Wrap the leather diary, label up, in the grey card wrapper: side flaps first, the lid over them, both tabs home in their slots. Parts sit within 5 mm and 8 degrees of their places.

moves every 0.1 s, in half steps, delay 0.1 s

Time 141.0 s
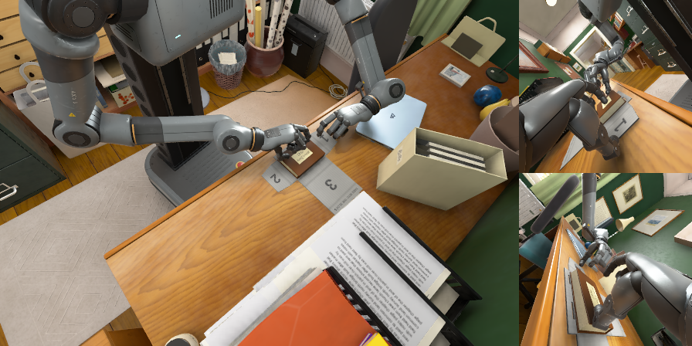C562 R543666358565576490574442534038t517511616i527586618m506544575r487541566e408635347 L570671376465584459575552541044t516496618i527415619m506456575r487460567e565602464

Rt509484499 L487500500468478487500
Rt509484500 L489498499471476486500
Rt509484500 L489496494479470493500t500495499
L494494490487466502500t501495499
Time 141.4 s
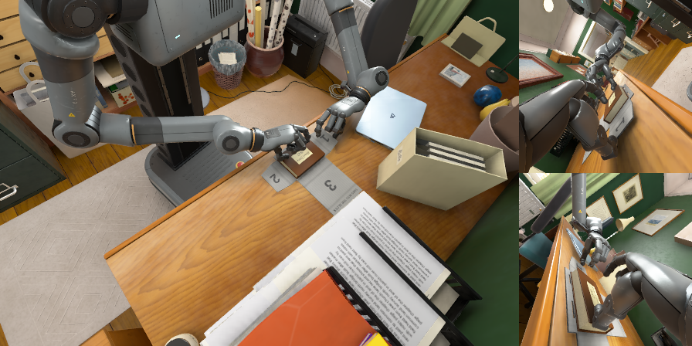C562 R543666358564576490574442534037t517511615i527586618m506544575r487541566e407635347 L570670376483577439572552546042t514494618i527415619m506456575r487460567e557603477

Rt509484500 L497490489491470513500t502496499
L500486491492478523500t503496499
L500486491490486526500t504496499
R497526501t509484500 L501486494488490526500
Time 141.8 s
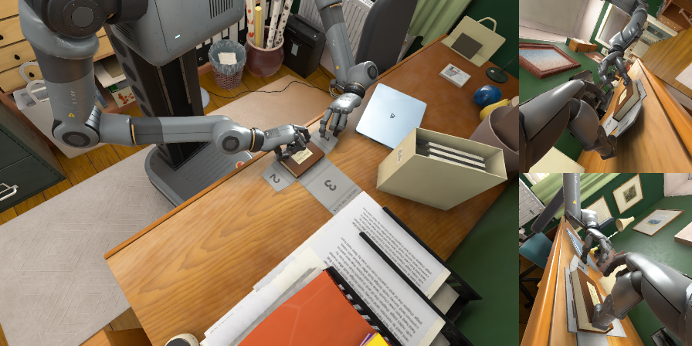C562 R543666358565576490574442534037t517511615i527586618m506544575r487541566e407635347 L571666375485572432555563554041t514493617i527415619m506456575r487460567e552605481

L498492495490494518500t505497499
Lt505498500
hold
Lt505499500
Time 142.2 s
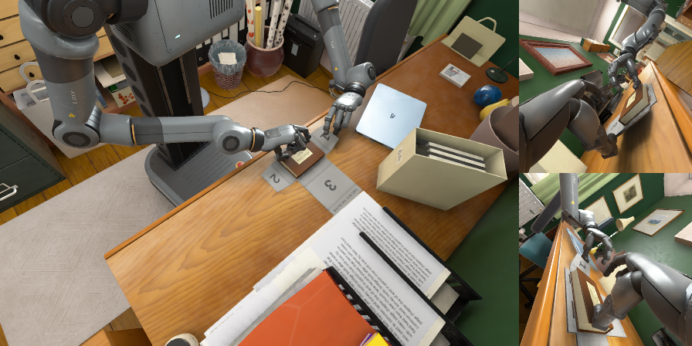C562 R543666358564576490574442534038t517511615i527586618m506544575r487541566e408635347 L572664375482568429549569553040t515492617i527415619m506456575r487460567e551606481

hold
L494500494498502504500t505499500
Rt510484500 L495486493492504510500t506499500
L492472489487504516500
L486466483483502518500
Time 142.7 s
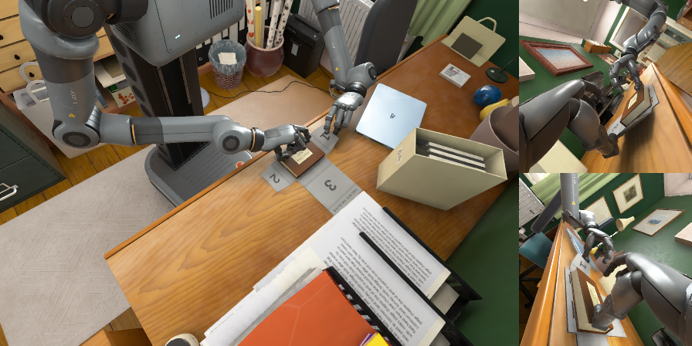C562 R543666358564576490574442534038t517511615i527586618m506544575r487541566e408635347 L572663375480566428548571551040t517492617i527415619m506456575r487460567e552606480

L477466479481502517500
L470472472482500515500
L464484469489500512500t502500501
L464498469497500505500t501501501
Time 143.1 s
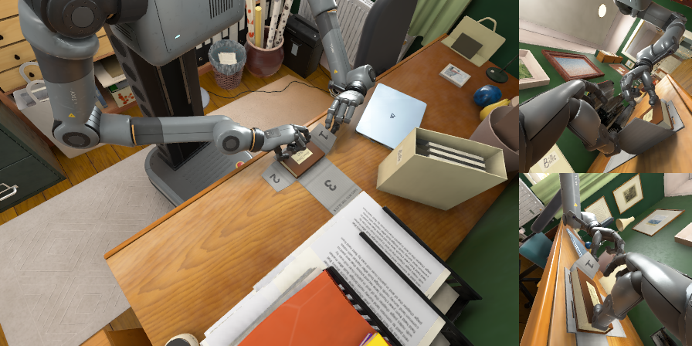C562 R543666358564576490574442534038t518511615i527586618m506544575r487541566e408635347 L567654370472553420539582541039t520491617i527415619m506456575r487460567e549610479

Rt509484500 L469510469505500498500t500501501
L480518473518500496500t499500500
L490522476529498497500t498500500
L497528476533496507500t498500500
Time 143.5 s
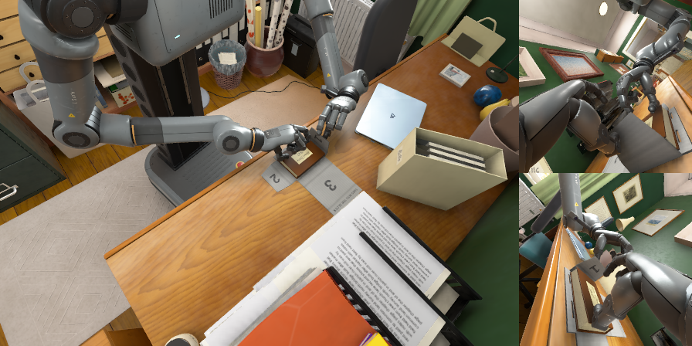C562 R543666358565576490574442534038t518510615i527586618m506544575r487541566e408635347 L561655364472558423540580545041t520492618i527415619m506456575r487460567e550610478

L499528472533494515500
L499526472533492518500t499500500
L496524473529492518500
L492524473522494514500
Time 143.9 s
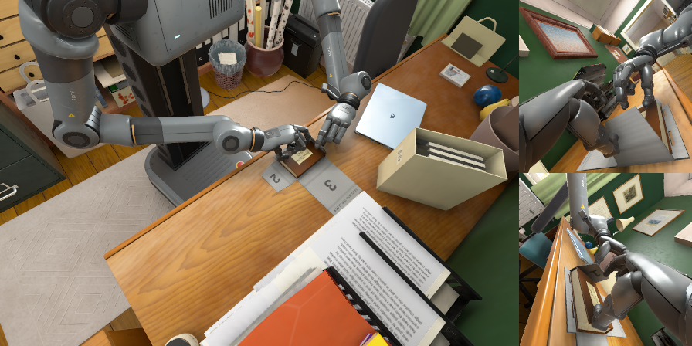C562 R543666358565576490574442534038t518510615i527586618m506544575r487541566e408635347 L560661359468574441530567568040t518492617i527415619m506456575r487460567e556606474

L490522476515496510500t499501501
L490522485509498505500t499501501
Rt508485500 L492524493t499502501
L496524498
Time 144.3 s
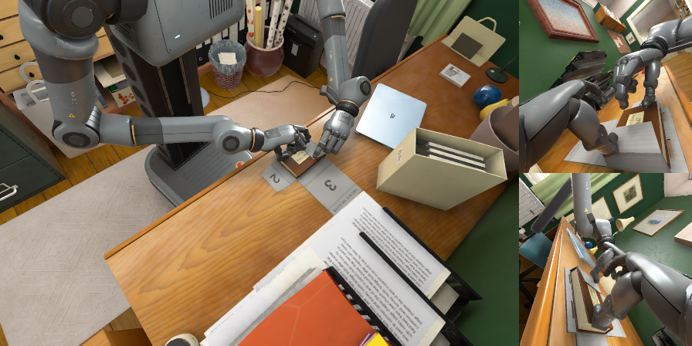C562 R543666358565576490574442534038t518510615i527586618m506544575r487541566e408635347 L558664355465578448524561576039t517491617i527415619m506456575r487460567e558606471

L496526498t500504500
Lt500506501
Lt500508501
L497522496496500503500
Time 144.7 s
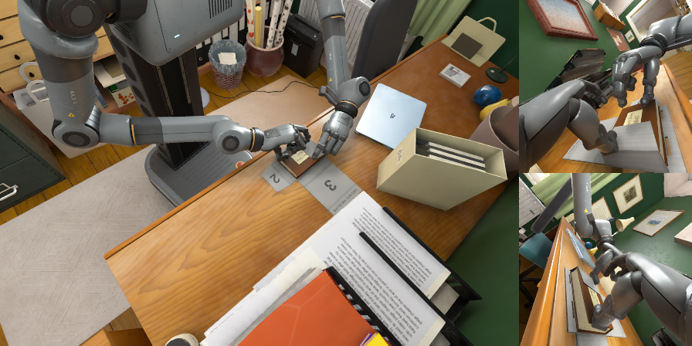C562 R543666358565576490574442534038t518510615i527586618m506544575r487541566e408635347 L559665356466579449525560576036t517488616i527415619m506456575r487460567e559606471

L496522495t500510502
R498528499 Lt500511502
R498524499 L496522498
R498512499 L499524502t500511501
R497498496507498499500 L501524503t500512501
